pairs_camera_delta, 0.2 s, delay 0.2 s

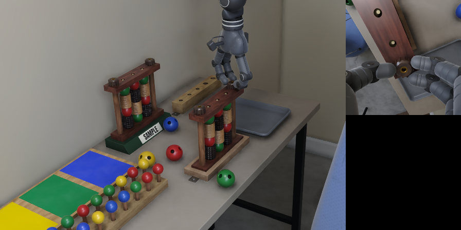R 180 -91 1524, 6 88 47, -46 -39 80, 21, tips 0 -23 158, 15 21 160, -15 19 160. Base. Camera 840, -7 -89 -46

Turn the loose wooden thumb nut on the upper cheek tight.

position x=+0 y=+1 z=+0 rotation rx=+1.7 ry=+30.3 rz=+15.9 grip=-15 thumb thumb_x=+0 thumb_y=+17 thumb_z=-9 index index_x=+0 index_y=-15 index_z=-7 middle middle_x=+0 middle_y=-15 middle_z=-8 | base forward=+0 left=+0 turn_left=+0.0
